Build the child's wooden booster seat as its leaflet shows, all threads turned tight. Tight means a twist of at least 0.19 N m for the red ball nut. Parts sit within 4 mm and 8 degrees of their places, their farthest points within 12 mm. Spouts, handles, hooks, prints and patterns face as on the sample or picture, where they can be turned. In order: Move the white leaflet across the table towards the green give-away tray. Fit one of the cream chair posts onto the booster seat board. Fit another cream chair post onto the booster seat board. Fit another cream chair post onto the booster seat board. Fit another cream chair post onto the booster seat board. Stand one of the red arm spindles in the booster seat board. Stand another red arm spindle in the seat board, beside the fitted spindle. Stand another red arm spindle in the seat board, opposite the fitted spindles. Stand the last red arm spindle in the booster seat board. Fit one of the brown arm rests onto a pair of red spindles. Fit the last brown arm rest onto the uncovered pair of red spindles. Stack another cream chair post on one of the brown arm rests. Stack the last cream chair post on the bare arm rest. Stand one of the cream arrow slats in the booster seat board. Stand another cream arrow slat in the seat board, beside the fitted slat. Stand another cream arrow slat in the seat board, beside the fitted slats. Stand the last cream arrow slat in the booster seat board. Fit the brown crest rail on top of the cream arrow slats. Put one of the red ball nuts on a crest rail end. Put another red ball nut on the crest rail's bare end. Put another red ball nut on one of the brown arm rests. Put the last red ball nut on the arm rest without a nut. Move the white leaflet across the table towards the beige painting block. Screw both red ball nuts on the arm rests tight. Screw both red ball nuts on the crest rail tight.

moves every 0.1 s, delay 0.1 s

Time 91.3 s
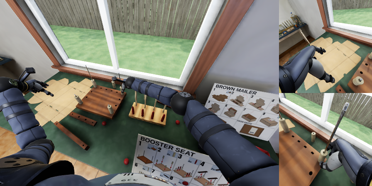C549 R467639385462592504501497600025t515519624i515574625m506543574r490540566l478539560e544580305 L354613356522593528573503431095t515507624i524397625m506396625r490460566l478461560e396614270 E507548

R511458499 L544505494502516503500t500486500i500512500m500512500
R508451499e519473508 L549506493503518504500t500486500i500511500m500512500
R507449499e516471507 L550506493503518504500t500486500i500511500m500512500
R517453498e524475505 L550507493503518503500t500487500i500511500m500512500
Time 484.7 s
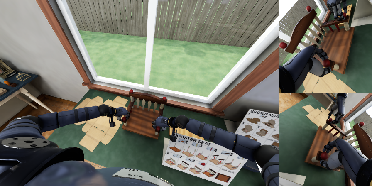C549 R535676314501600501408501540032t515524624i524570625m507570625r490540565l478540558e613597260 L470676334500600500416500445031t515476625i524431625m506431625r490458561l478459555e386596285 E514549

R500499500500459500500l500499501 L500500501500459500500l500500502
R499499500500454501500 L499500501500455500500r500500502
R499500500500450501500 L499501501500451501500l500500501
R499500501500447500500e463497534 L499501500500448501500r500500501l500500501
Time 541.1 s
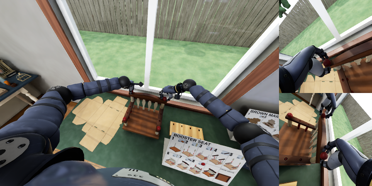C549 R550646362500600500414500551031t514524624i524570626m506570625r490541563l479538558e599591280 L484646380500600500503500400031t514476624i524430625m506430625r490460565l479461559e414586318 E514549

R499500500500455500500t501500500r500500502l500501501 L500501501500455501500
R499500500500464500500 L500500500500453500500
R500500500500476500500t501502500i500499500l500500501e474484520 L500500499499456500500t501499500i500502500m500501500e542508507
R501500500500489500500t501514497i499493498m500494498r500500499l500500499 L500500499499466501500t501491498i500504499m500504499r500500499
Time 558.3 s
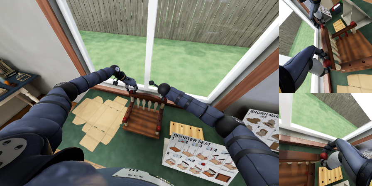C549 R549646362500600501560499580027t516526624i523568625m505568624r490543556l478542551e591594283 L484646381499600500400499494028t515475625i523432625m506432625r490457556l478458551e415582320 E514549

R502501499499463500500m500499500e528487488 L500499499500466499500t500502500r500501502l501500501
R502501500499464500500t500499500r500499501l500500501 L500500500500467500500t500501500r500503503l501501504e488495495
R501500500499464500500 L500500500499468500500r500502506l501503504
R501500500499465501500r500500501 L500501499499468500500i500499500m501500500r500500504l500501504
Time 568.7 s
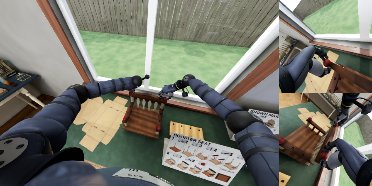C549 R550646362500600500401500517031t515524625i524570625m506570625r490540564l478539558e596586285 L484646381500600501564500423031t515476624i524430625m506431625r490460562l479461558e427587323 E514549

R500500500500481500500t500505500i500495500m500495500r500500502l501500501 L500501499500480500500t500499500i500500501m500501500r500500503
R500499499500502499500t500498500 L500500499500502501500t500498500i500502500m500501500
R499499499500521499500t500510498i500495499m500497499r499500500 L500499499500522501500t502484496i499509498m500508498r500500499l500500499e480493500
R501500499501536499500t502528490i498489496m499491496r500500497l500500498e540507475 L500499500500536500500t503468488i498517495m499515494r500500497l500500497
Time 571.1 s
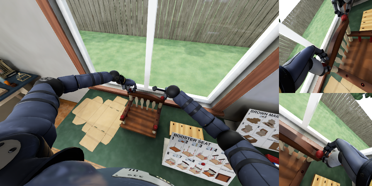C549 R550646362500600501531499595008t515538622i523563625m506561624r490543556l478541551e592605274 L484646380500600500415500447021t515472625i524436625m506436625r490459563l479460557e406573319 E514549

Rr500499503l501499502 L498501500r500500502l500500502
Rt501496501i501499500r500499504l501499503 Lr500500502
Rt500497501m501501501r500499504l501499503 Lr500500502
Rr500500502 Li500499500m500499500
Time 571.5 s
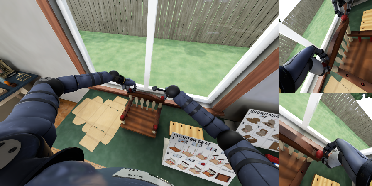C549 R550646362500600501531499595013t515534623i523563626m506562624r490542559l479540554e592605274 L483646381500600500415500447021t515471625i524436625m506436625r490459565l479460559e406573319 E514549

Rt500497501i500500499m500502501r500500502l500500502 Lt500509500i499489500m500491500
Rt500493501i500505500m500506500r500500502l500499502 Li499486500m500490500
Rt500488501i500509500m500510500l501498503 Lt500508500i499485500
Rt500488500i500509500m500510500r500500502l501499503 Li500487500
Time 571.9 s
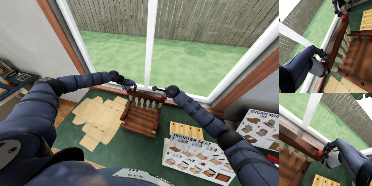C549 R549646362500600501530499595022t515529624i524566625m506566625r490542562l479540556e592605274 L483646381500600500416500447035t515479625i523429625m506427625r490459566l479460559e406573319 E514549

Ri500507500r500500502l500500502
Rr500500502 Li501492501
Ri500501500l500500501 L502501500i502494501
Rr500499501
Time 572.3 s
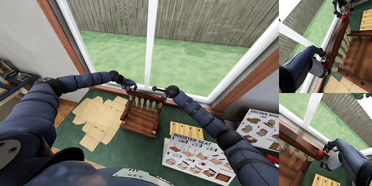C549 R549646362500600500530500595040t515519624i524575626m506574625r490542565l479539559e592605274 L483646381500600500416500446041t515481625i522423624m506426625r490459566l479460559e406573319 E514549

R498500502 L500502501i502496501
R493500503r500499501 L498502504
R491500504 L496502506i501497501e502498502
R491500504 L494502508i500498501
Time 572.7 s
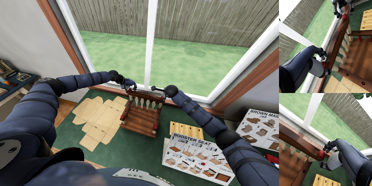C549 R547646363500600500530500595040t515519624i524575625m506574625r490540566l479539559e590605275 L482646382500600500415501447043t515481625i525421625m506426625r490459566l479460559e406573319 E514549

R494501503500494500500 L494502507i500500501
R497500502500484500500e511493499 L495501506i500502501
R500499500500470500500 L498499503500494501500i499505500
R501500499499456500500 L500499501500484501500i499504499
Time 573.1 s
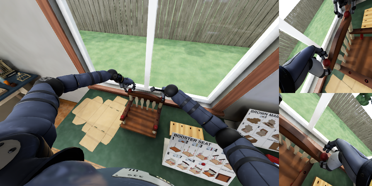C550 R545646363500600500513500599040t515519624i524575625m506574625r490540566l479539559e591604275 L480647384500600500416500446042t515481625i525421627m506426625r490459566l479460559e406573319 E514549

R502500499500455500500 L501499499500476500500i499503499e496499498
R501499500501462501500 L501499499500472500500e496510494
R500500500500467501500 L500500500500470500500e499522492
R499500500500468500500e504485509 L499500501501469500500e504528492
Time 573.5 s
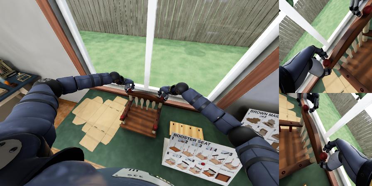C549 R545646363500600500448500585040t515519624i524575625m506574625r490540566l479539559e600596276 L480646384499600499446499416041t515481625i523425626m506426625r490459566l479460559e405577317 E514549

R500500500500466500500 L499500501501465500500e510530494
R501499500500463500500 L500499501500461500500
R501500500500459500500 L501500501500459500500
R500500500500456500500 L501500501500457500500
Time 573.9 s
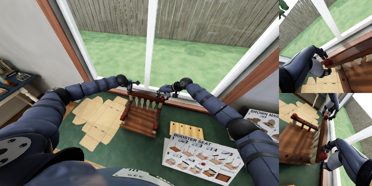C549 R545646363501600500411501545040t515519624i524575625m506574625r490540566l479539559e596591282 L480646385500600500500500400041t515481625i523425626m506426625r490459566l479460559e411587317 E514549

R499500500499456500500 L500501500500454501500
R499499500500463500500e462480528 L500501500500450501500e545511512
R499499500500474500500t500505500i500495500m500495500 L500501500500450501500t500495500i500506500m500504500e547503513
R501500500500487500500 L501499499500460501500
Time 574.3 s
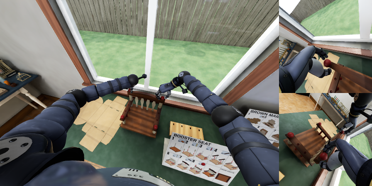C549 R545646363500600500400500495040t515519624i524574625m506574625r490540566l479539559e584586291 L480647384501600501560500420040t515481625i523425626m506426625r490459566l479460559e424591319 E514549

R501501499500498500500i500495500m500495500 L502499499499476501500t500495500i500506500m500504500
R502500499500511499500t500504500i500494500m500495500 L501500499499498500500t500495500i500506500m500504501
R501500499500523499500t500504500i500495500m500495500 L500499499500518500500t500495500m500504501
R499500499501534500500t500504500 L499500499500534500500m500505500
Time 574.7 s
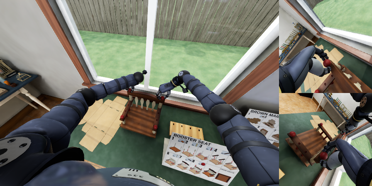C549 R545646363501600500400501506027t515525624i524567626m506567626r490540566l479539559e585586290 L480646384500600500573500431027t515475625i523434626m506432626r490459566l479460559e431592321 E514549

R500500500501542500500t500501499m500498499e541512472 L499500499500543500500t500492498i500504499m500503498e460490494
R500499499500544501500t501511497i499493498m500495497r500500499l500501499 L499500499500544500500t501480494i499509497m500507496r500500497l500500498
R499499499500543501500t502521493i498488496m500490495r500500497l501500497e523509478 L500499500500543500500t502476492i498513496m500508496
R499500500501542501500t504528490i498485495m499486494e509521479 L499499500500542500500t501481494i498511497m500506498r500500497l501500497
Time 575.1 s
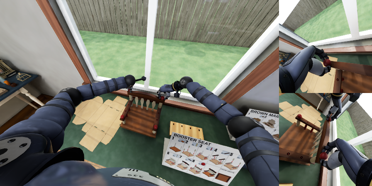C549 R545646363501600499419501558023t514527624i524565625m506566625r490540565l479539559e598589282 L480646384499600500525500403022t517472624i524434626m506436624r490459564l478460558e419588319 E514549

R499499500501543500500t504524492i498488496m499487495r500500497l501501497e495531480 L500499500500543499500t498481494i498513496m500507498r500500497
R500499501500544500500t508527491i497488496m499487495r500500497l501500497 L501499500500545499500t493482494m500505499l501499498
R501499502501542500500t512525491i497489496 L499499500500541499500t491484495i499513496r500500497l500500498e483479499
R501498501501537500500t515521494i497490497m500489496r500500497l500500498 L499499499500536499500t491485495i499512497r500500497l500500498
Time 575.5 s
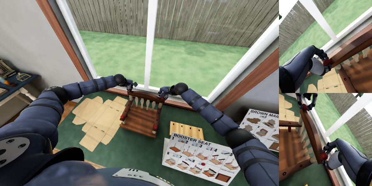C549 R545646363500600499469501595019t507530623i524564625m506563624r490540561l479539555e598600274 L480647384499600500461500408021t521471624i523434626m505436624r490459561l479460555e407583316 E514549

R499498499500534500500t515516496i498492498m500494498l500500498 L500498499500534500500t490487496i499510497m501505498l500500498
R497498499500531500500t513508498i498494498m500502501r500501497 L498498500500531500500t492488496i499506498m501505498r500499497l500499498
R496499500500527500500t508502500i499494498l500501498 L498498502500527499500t494490497i500501500m500505498l500499498
R496499500500520500500t504497501i499496499m500506502 L499498502500520498500t497494499m500504499l500499498
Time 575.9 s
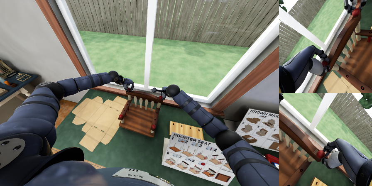C549 R546646363500600500523500597013t517534623i523564625m506560624r490541558l479540552e588606274 L479647384499600500420499440014t513468623i523443623m506435625r490459557l479459552e405577317 E514549

Rt500495501i500499500r499501499 Lt499498500i501498501m500503499r499499499
Rt498499500i500498500m500500501r499501500l500501501 L501499500500502500500t501500501m500502500r499498499
Rr500501501l500500502 Lt502501500m500501500r500499501l500500501
Rt498503500r500500502 Lt502500500r500500502l501501502
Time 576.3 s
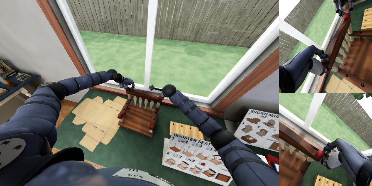C549 R545646363500600501530500595017t516531623i523563625m506562625r490542558l478541553e587607275 L480646384500600500415500447014t513467624i523441624m506437624r490457556l478459551e406578318 E514549

Rt499498501i501502500m501503500r500498507l501498506 Lt502499500i500500501r500501503l501501503
Rl500499505 Lt501501501i500496501r500501503l501501503
R498501499i501503501r500499505l500499504 L500500500t501500500i500500501r500501503l500501503
Rr500500502l500500502 L501500500r500501503
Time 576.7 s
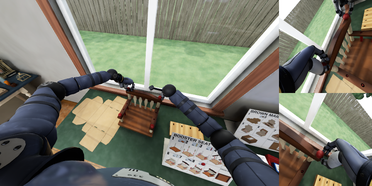C549 R545646363500600500530500595020t515530624i524565625m507565625r490540564l478539558e587607275 L480646384500600500415500447015t515468624i524439625m506437625r490459560l479460555e406578317 E514549

Rr500500502 Lt500503500i500496500m500498501r500501505l500501504
Ri500499500 Li500494500r500501505l500500504
Li500493500r500500502l501501502
Ri499498499 Lt500505500i500491500m500496500r500500501l501500501
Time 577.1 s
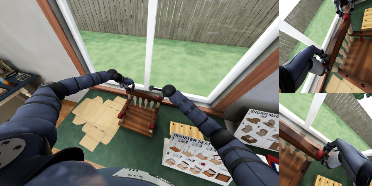C549 R545646363500600500530500595022t515529624i524566626m507565625r490540566l478539559e586607275 L480646385500600500415500447019t515470624i523437625m506435625r490460565l478461559e406578318 E514549

Lt500511500i500484500m500490500
Li501484500r500500501
Li501486500
Ri500498500 Li501490500
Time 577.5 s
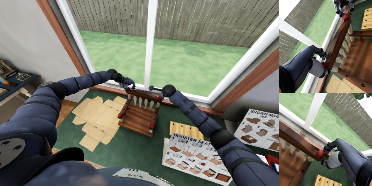C549 R545646363500600500530500595021t515529624i523566625m507565625r490540566l478539559e587607275 L480646385500600500415500447039t515480624i523425624m507426625r490460566l479461559e406578318 E514549

hold
L500501500i501495501
Ri500497499 L497501503
L494502507i501497502
L493502508i500500501
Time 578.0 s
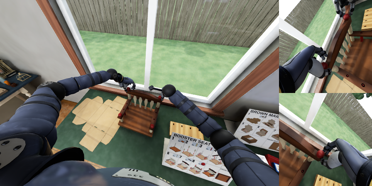C549 R545646363500600500530500595021t515529624i524565625m507565625r490540566l478539559e586607275 L479646386500600500415500447044t515481624i524419625m507425625r490460566l479461559e406578318 E514549

L493500508500498500500i500506500
L495499504500490500500i499507500
L498499501500480500500
L500499499500473500500e495501497
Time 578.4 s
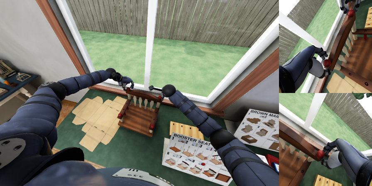C549 R545646363500600500530500595021t515529624i524564625m507565625r490540566l478539559e586607275 L476646388500600500421500438042t515481624i524424626m507425625r490460566l479461559e405577317 E514549

Ri500498500 L501500498500470500500e498513494
L501500499500468500500e503524492
L501499501500461500500e512533491
L500500501500452500500
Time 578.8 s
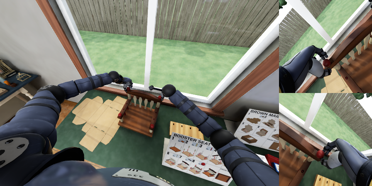C549 R545646363500600500530500595021t515529624i524565626m507565625r490540566l478539559e586607275 L477646388500600500452500413041t515481624i523425626m506425625r490460566l479461559e405582315 E514549

L499500500500447501500
L500499500501446501500
L500500500500446501500
Ri499498499 L501501500500447501500i500503500m500502500e549506514
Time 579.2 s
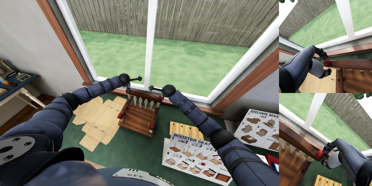C549 R545646363500600500530500595021t515529624i524565626m507565625r490540566l478539559e586607275 L476646388501600500526500403041t515481624i523425626m506425625r490460566l479461559e417594315 E514549

L501500500500455501500t500491501i500507500m500505500
L500499500500468501500t500490501m500505500
L500500499499489500500t500496500i500507499m500505500
L500500499499511500500t500499500m500505500
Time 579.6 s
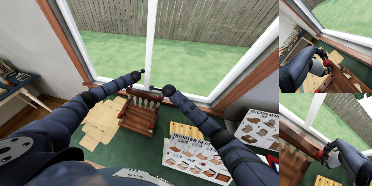C549 R545646363500600500530500595021t515529624i523564625m507565625r490540566l478539559e586607275 L476646388500600501580500440031t515475625i523431626m506429625r490460566l479461559e435595319 E514549

Ri500499500 L498500499500530501500t500497499m500501500e469495496
L499500499500545500500t501484496i499506499m500505498r500500498l500500499
L499499499500552500500t503470490i498513496m499511495r500500497l500500497
L499499499500554500500t503464485i498517494m499515493
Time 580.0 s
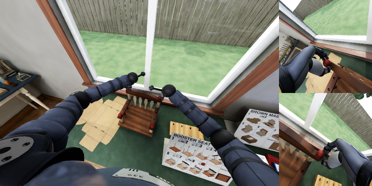C549 R545646363500600500530500595021t515529624i523564625m507565625r490540566l478539559e586607275 L477646388500600500542500409023t516472624i523435625m506433625r490460565l479461559e419593317 E514549

L499499500500553500500t501469487m499513494r500500497l501500497e461482491
L500498500500552499500t496472489m500511496r500500497l501499497
Ri501499500 L500498500500548499500t490478492i498516495m501509497e479478499
L499498501500541499500t488482494i498512497m502508498r500500497l500500498
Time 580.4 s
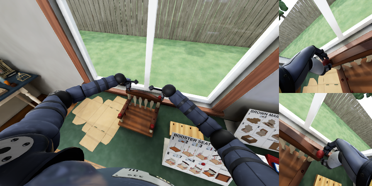C549 R545646363500600500530500595021t515529624i523564625m507565625r490540566l478539559e587607275 L477647388499600499465499406016t524467623i524436625m504435624r490460561l479460555e406585314 E514549

L497497502501536499500t488487495i499504499m501507497l500500498
L497497503501532499500t491496498i501494502m501503499r500499497l500500498
Ri500501500 L497497504501528499500t500498500i501495502m500503499l500499498
L499498503500520499500t502503502i501497502m500501501
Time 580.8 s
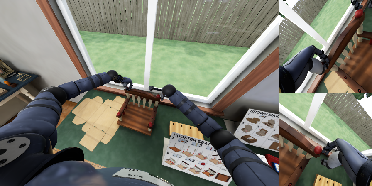C549 R545646363500600500530500595020t515529624i524564625m507565625r490540566l478539559e586607275 L477647388499600500423499437005t514459621i523442623m506437624r490460558l479460553e406582316 E514549

L500499502500509499500t501506502i500497501m500499501r499498499l500499500
Lt499507502m500499501r499499501l500500501
Lt498511502i500495501m500498501r500500506l500500505
Lt498510502m500498501r500502507l500501505
